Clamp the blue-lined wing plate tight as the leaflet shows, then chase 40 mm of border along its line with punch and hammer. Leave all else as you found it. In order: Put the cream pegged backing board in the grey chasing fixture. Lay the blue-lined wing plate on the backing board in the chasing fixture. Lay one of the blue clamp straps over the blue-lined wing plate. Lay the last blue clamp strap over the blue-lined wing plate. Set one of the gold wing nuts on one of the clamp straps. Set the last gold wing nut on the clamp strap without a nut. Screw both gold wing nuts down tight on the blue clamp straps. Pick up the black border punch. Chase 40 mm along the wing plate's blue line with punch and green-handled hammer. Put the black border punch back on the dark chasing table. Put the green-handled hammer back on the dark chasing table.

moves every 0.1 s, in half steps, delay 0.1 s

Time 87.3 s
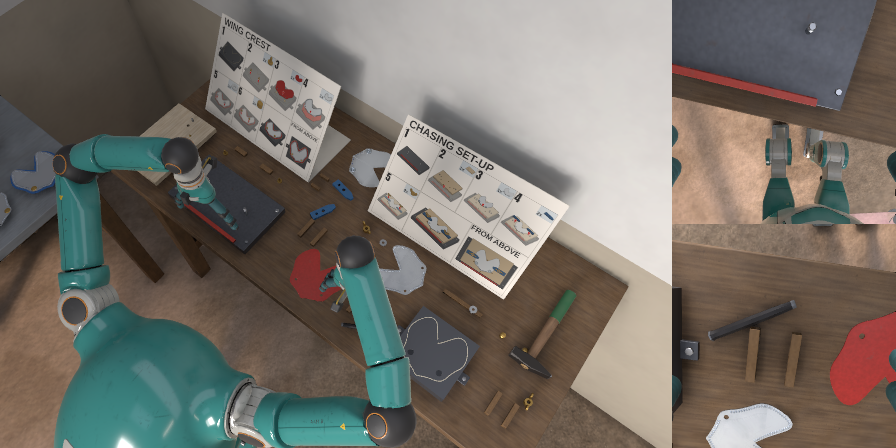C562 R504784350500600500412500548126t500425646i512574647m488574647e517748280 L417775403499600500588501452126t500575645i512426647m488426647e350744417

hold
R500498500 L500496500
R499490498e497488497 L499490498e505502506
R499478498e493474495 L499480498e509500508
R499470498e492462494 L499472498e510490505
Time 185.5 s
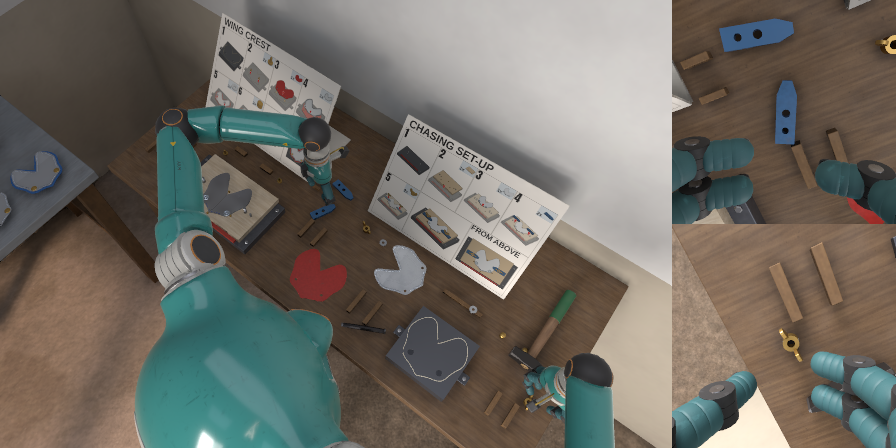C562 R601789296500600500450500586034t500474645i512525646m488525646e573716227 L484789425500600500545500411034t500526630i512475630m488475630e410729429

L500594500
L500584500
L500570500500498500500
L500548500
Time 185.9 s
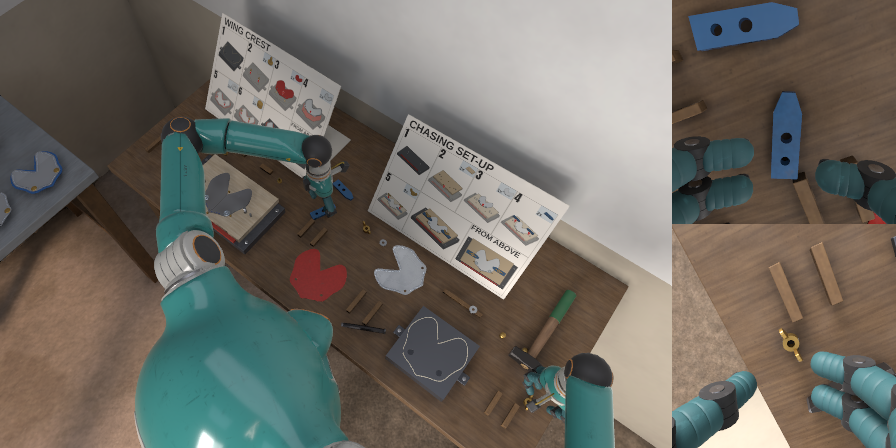C562 R601789296500600500450500586034t500474645i512525646m488525646e573716227 L484807425500600500546500411034t500526630i512475630m488475630e410738428

L500526500
hold
hold
hold
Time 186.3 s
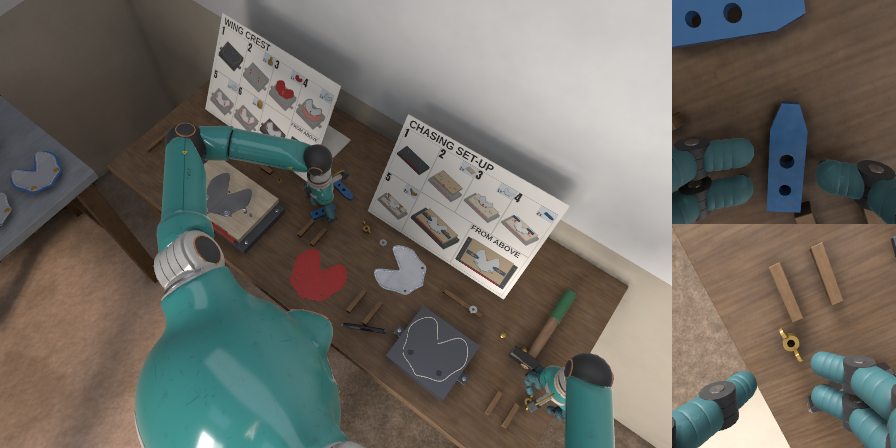C562 R601789296500600500450500586034t500474645i512525646m488525646e573716227 L484814425500600500546500411034t500526630i512475630m488475630e411741428

L500502500
L500506500
L500508500
L500508500
L500508500
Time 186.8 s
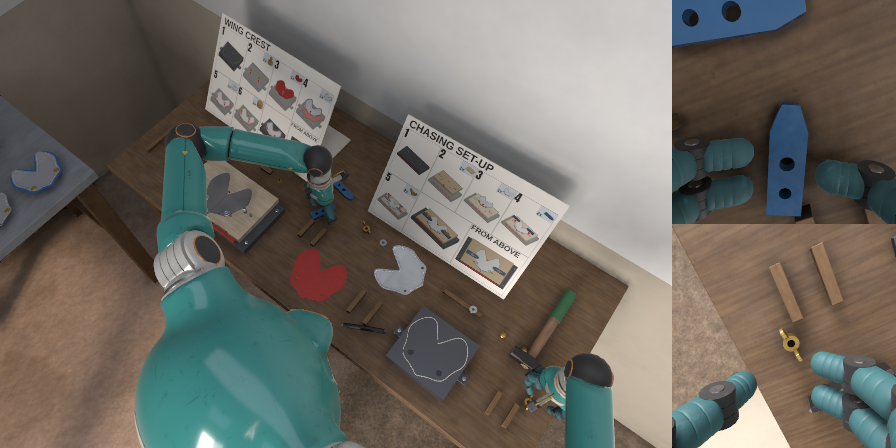C562 R601789296500600500450500586034t500474645i512525646m488525646e573716227 L484815425500600500546500411034t500526630i512475630m488475630e411742428

L500510500
L500510500
L500508500
L500508500
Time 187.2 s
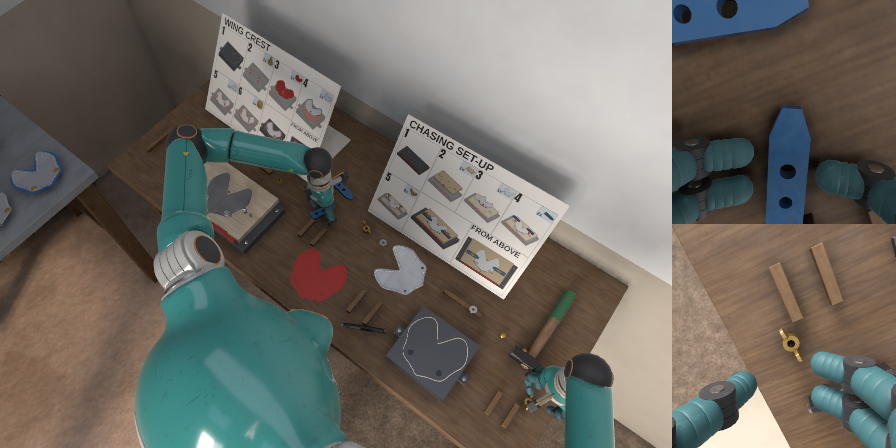C562 R601789296500600500450500586034t500474645i512525646m488525646e573716227 L484817425500600500546500411034t500526630i512475630m488475630e411743428

L500510500
L500500500i500499501
Lm500499501
hold
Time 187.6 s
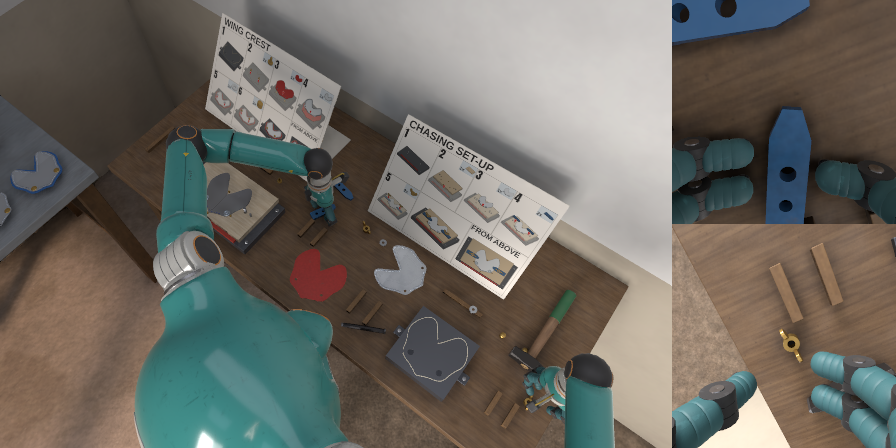C562 R601789296500600500450500586034t500474645i512525646m488525646e573716227 L484817425500600500546500411034t500526629i512475630m488475630e411743428

hold
hold
Lm500500501
Lt500495500i500505501m500504501
Li500505500m500505500
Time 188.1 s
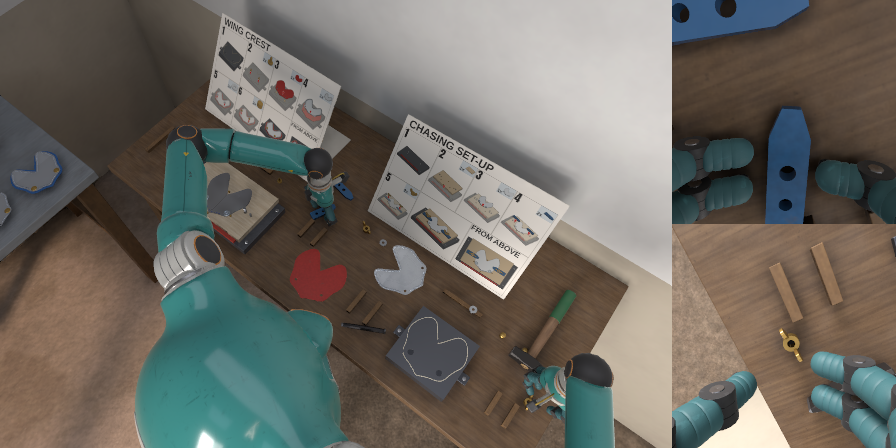C562 R601789296500600500450500586034t500474645i512525646m488525646e573716227 L484817425500600500546500411034t500526630i512475630m488475630e411743428

Li500505500m500505500
Lt500497500i500505500m500505500
Li500505500m500505500
Lt500498500i500505500m500505500
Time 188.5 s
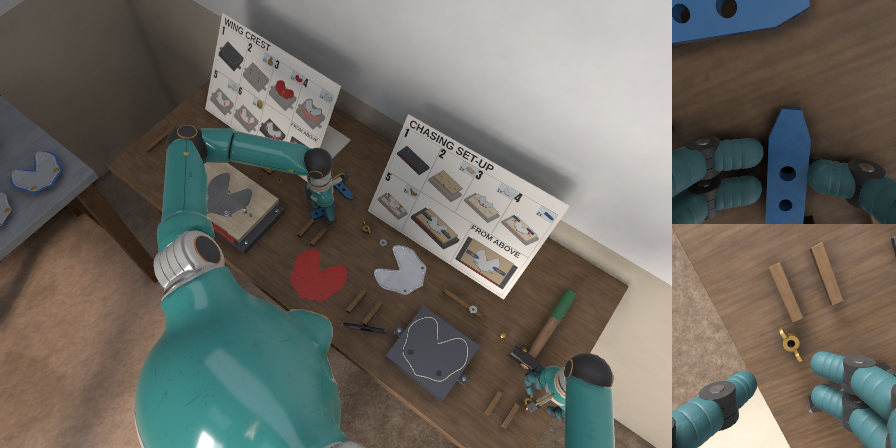C562 R601789296500600500450500586034t500474645i512525646m488525646e573716227 L484817425500600500546500411023t500521630i512481631m488481630e411743428

Lt500497500i500505500m500505500
Lt500501500i500500499m500505500
Lt500495497i500504498m500504498
Lt500489493i500509495m500508495
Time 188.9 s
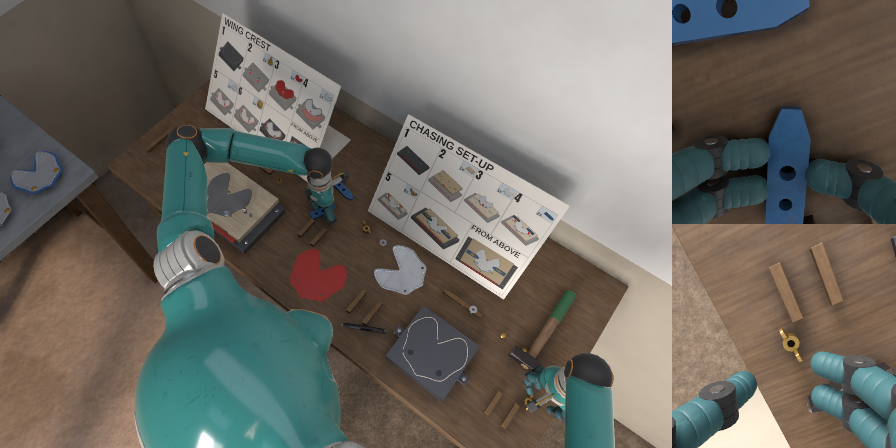C562 R601789296500600500450500586034t500474645i512525646m488525646e573716227 L484817425500600500546500411020t500521630i512484631m488485631e411743428

Lt500482489i500514492m500512492
Lt500484490i500513493m500512493
Lt500484491i500514493m500513493
Lt500484492
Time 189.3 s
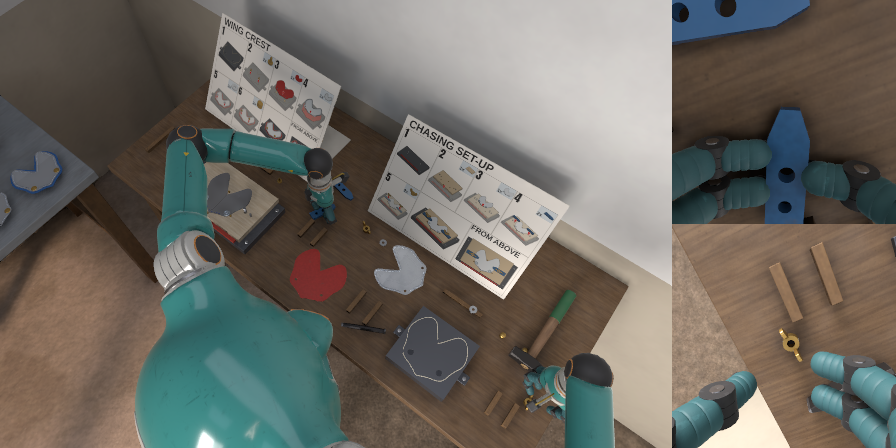C562 R601789296500600500450500586034t500474645i512525646m488525646e573716227 L484817425500600500546500411016t500518628i512485630m488485630e411743428

L500496500
L500488500
L500482500
L500480500
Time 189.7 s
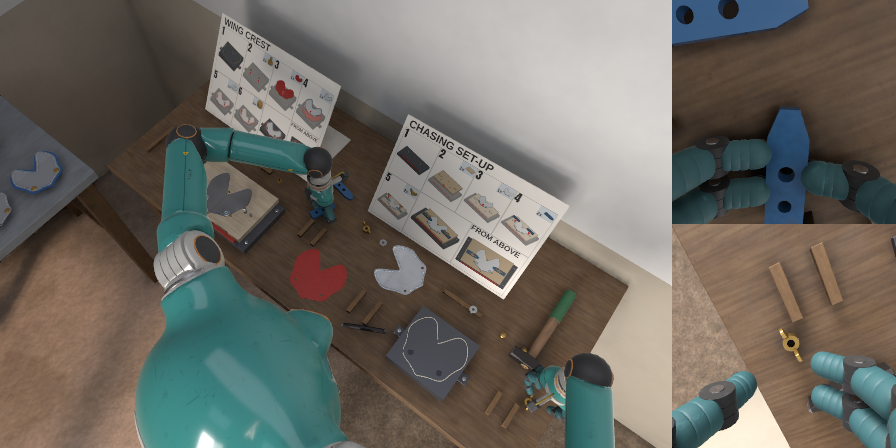C562 R601789296500600500450500586034t500474645i512525646m488525646e573716227 L484816425500600500546500411016t500518628i512485630m488485630e411742428

L500472500
L500460500
L500446500
L500426500
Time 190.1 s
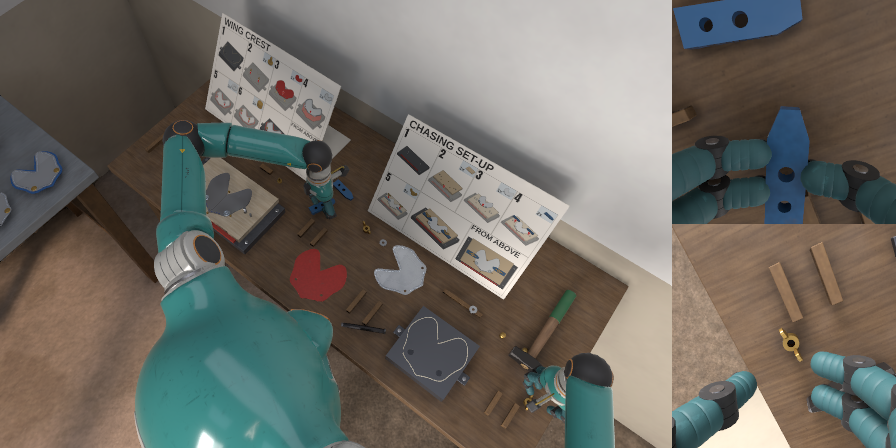C562 R601789296500600500450500586034t500474645i512525646m488525646e573716227 L484808425500600500546500411016t500518628i512485630m488485630e410739428

L500430500
L500464500
hold
L500500500
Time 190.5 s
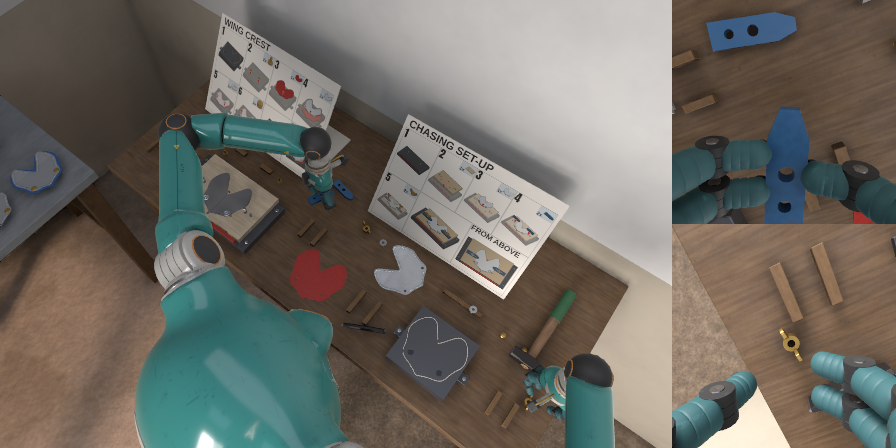C562 R601789296500600500450500586034t500474645i512525646m488525646e573716227 L484797425500600500546500411016t500518628i512485630m488485630e410733429

hold
L496490499500492500500
L483472499500472500500
L466466497501456502500
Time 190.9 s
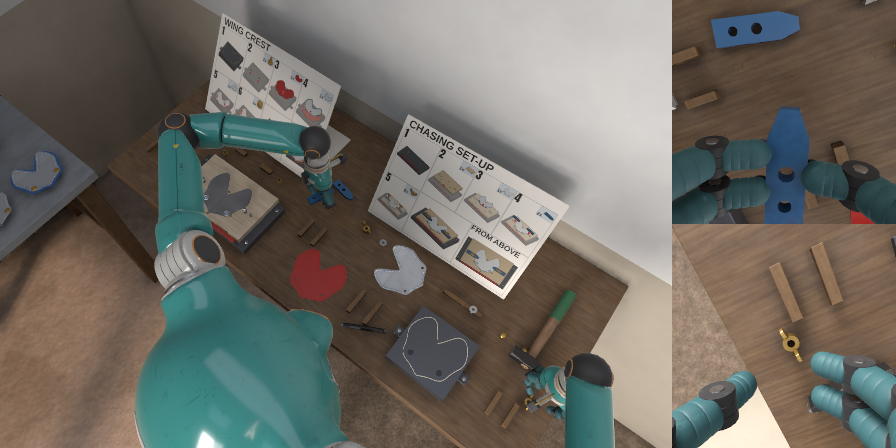C562 R601789296500600500450500586034t500474645i512525646m488525646e573716227 L483796425500600500551500414016t500518628i512485630m488485630e409733429

L453480495501446502500
L444496493501440502500
L442500494501440502500
L442500494499440502500
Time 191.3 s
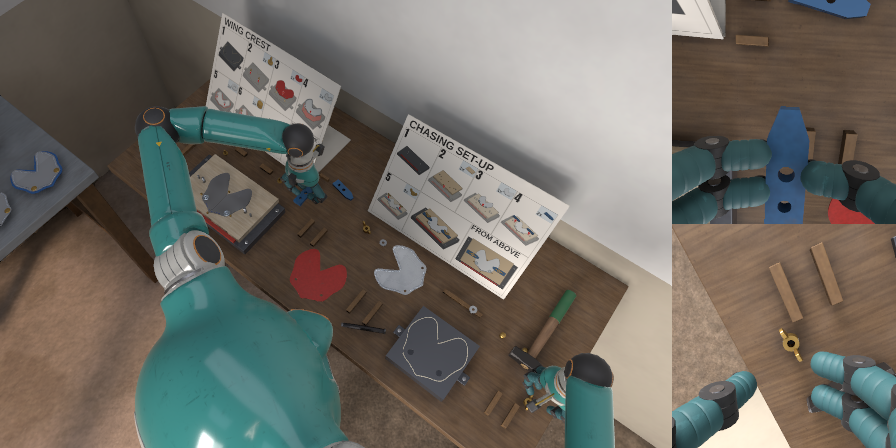C562 R601789296500600500450500586034t500474645i512525646m488525646e573716227 L473792423499600501582501442016t500518628i512485630m488485630e401725426

L442500494501438502500
L442500494501438502500
L442500494501440502500
L442500494501440502500
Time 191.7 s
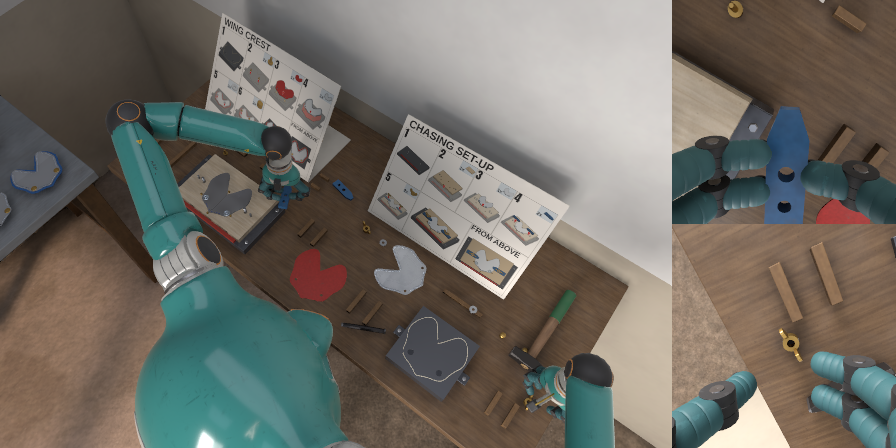C562 R601789296500600500450500586034t500474645i512525646m488525646e573716227 L460792422497600501599503486016t500518628i512485630m488485630e391712420

L442500494502440501500
L442500494502440501500
L442500494502440501500
L444500493502440501500e489450462
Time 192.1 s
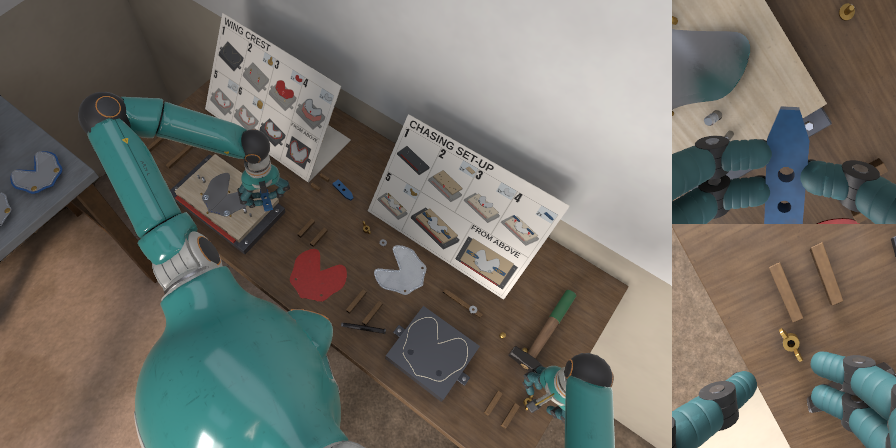C562 R601789296500600500450500586034t500474645i512525646m488525646e573716227 L447792421496600501595503532016t500518628i512485630m488485630e386697412

L446502495502440501500
L453514497502442501500
L462538496501450502500
L476542496501466502500
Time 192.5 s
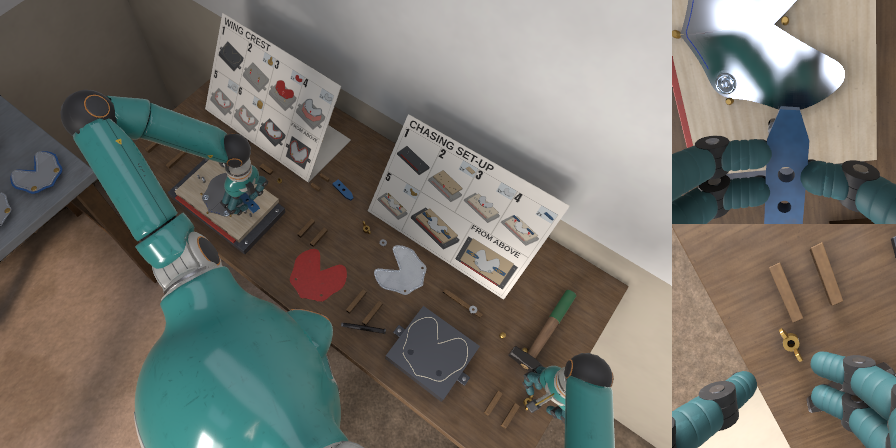C562 R601789296500600500450500586034t500474645i512525646m488525646e573716227 L436795420494600502572503570016t500518628i512485630m488485630e384687405

L489522499502484501500
hold
L500498500500500500500
hold
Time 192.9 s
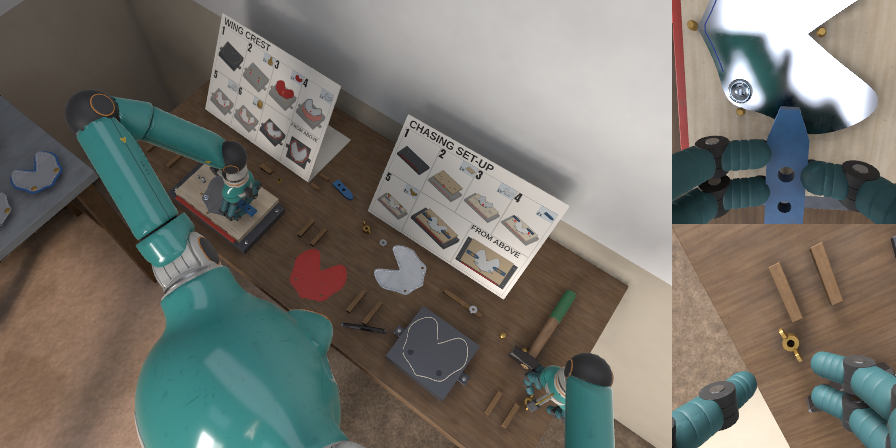C562 R601789296500600500450500586034t500474645i512525646m488525646e573716227 L433799419494600502563503578016t500518628i512485630m488485630e385689406

hold
L500502500
L500504500i500515492m500514493
L498508501
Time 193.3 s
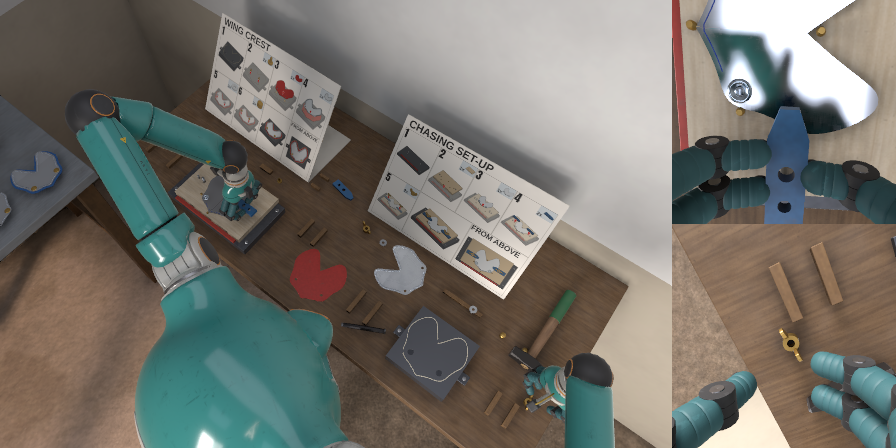C562 R601789296500600500450500586034t500474645i512525646m488525646e573716227 L433800419494600502563503577016t500518628i512485630m488485630e385689406

L498510501
L500510500
L500510500
L500510500
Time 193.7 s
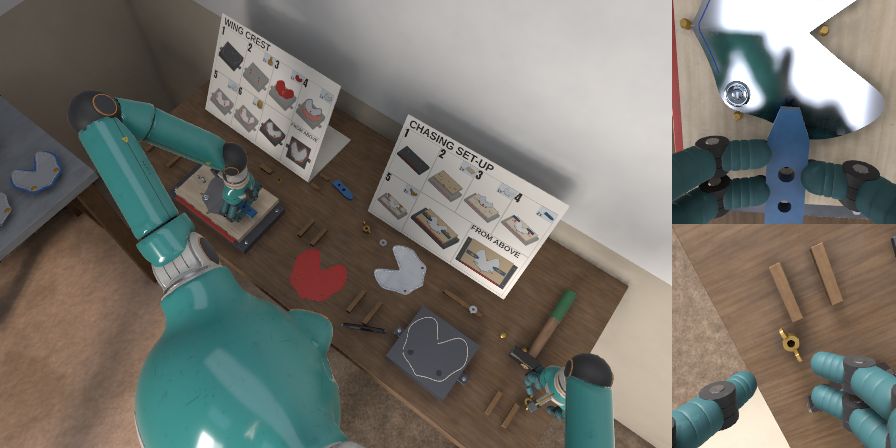C562 R601789296500600500450500586034t500474645i512525646m488525646e573716227 L433802419494600502563503577016t500518628i512485630m488485630e385690407

L500510500
L500510500
L500510500
L500510500
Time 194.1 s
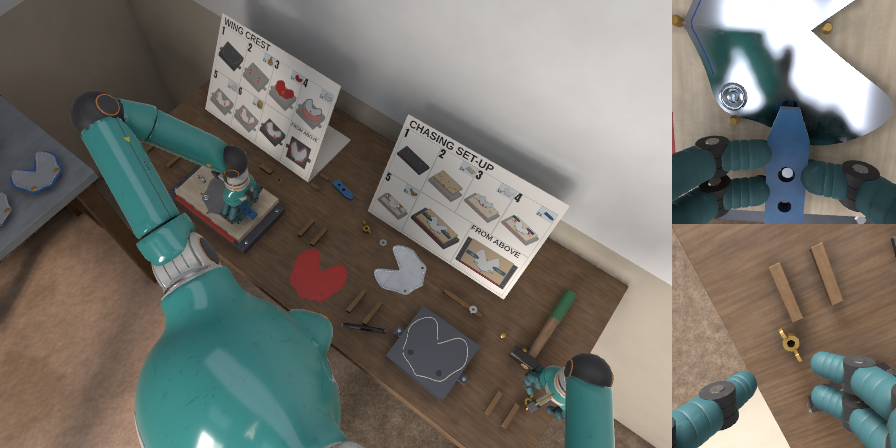C562 R601789296500600500450500586034t500474645i512525646m488525646e573716227 L433804420494600502563503577016t500518628i512485630m488485630e385692409

L500510500
L500510500t500485493m500514492
L500510500
L500510500
